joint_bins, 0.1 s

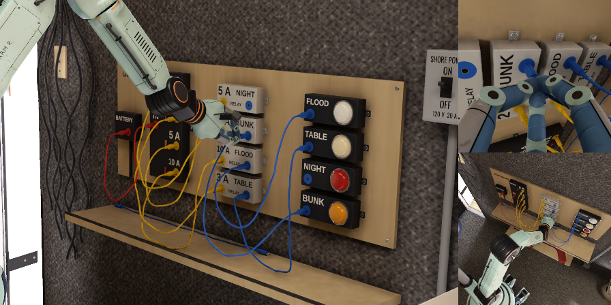R joints 3 19 114 142 33 47, 634 51 308, 87 29 -41, -48 24 -85, 0, tips 0 -2 146, 6 5 148, -4 6 148. Torso joints 246. Base. Camera -320 -1475 583, 52 84 -18, 85 -52 2

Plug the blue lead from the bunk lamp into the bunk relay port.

128 127 130 128 129 128 128 128 128 128 128 128 128 128 128 128 128 128 128 128
